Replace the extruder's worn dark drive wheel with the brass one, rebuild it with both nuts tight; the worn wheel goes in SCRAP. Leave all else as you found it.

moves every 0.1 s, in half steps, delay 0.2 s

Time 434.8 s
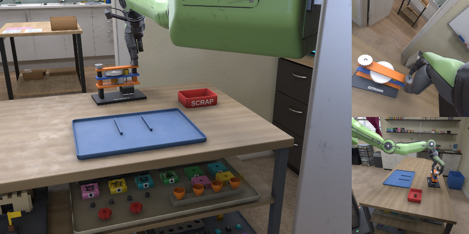C521 R460564555521598497462511592021t514522624i515571625m507544571r490540564e505519476

R499504486538420461500i500495500
R500506487543430468500t500504500i499500500
R500506490535450476500t500503499i501495499
R501502494519474488500t501507498i502491498m500500498r500500498
R498498501498502501500t501511496i502485496m500500497r500500497
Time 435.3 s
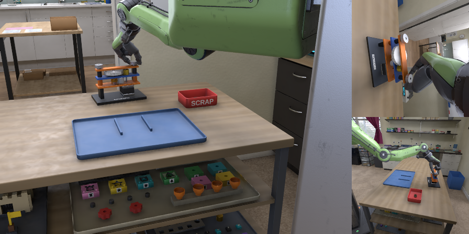C521 R460564555538579548414511550013t515528624i515569626m507543574r490540566e514533470

R499498506477530512500t501509498i502487497m500500497
R499496508466548521500t500509498m500500497r500500497
R500494510463560528500t501510497i502487496m500500497r500500497
R503494510465570534500i501488497m500500497
R506496511469576538500t501513496i501487497m500500497r500500497
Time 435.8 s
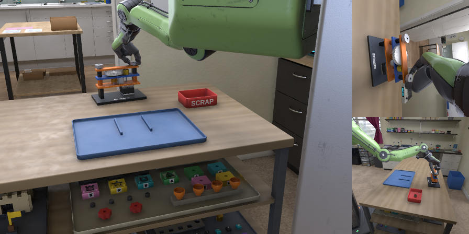C521 R460564555539583539418512556010t515530624i516567625m507543571r490540562e511530471

R506496508476582541500
R509496506481586542500m500500497r500501497
R511498504490588543500
R511498502497588542500
R512500499505582544500t502513497m500501498r500501499
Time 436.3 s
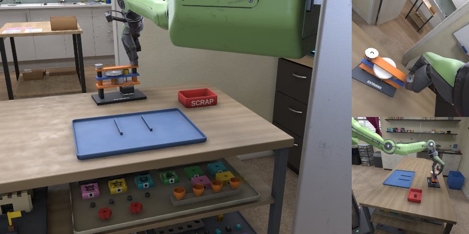C521 R460564555515599492473512596010t515530624i515566625m507543566r490540558e504517477

R512500496510576543500t502514496
R511500494514566545500
R510502493518552544500t502515496i501489497m500501499r499501499
R508502494516534535500t501508498i501495499r500501500
R505502496510516520500t500501500i500501500m500500501r500499500
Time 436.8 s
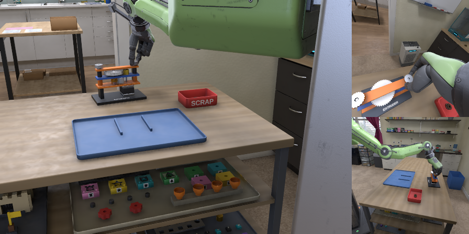C521 R461564555469595502540511591011t515529624i515565625m507544563r490542556e513527474

R498500501498494494500t500499500i500502500m500499501r501499501
R492498509483468468500t500498500i500503500
R487496510478444451500t500497500i500504500
R488498507483426448500t500497499
R491498504490414450500i500502500
